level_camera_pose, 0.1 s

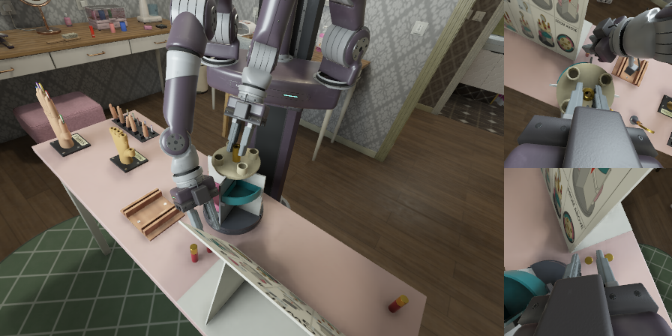R -61 516 356, 35 84 -41, -76 0 -64, 31. L -4 378 500, -20 87 -45, -92 0 40, 21. Base. Camera 618, 6 66 75, 100 -9 0
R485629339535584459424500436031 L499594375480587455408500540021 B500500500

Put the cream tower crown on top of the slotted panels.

L499596375480587455408500540000
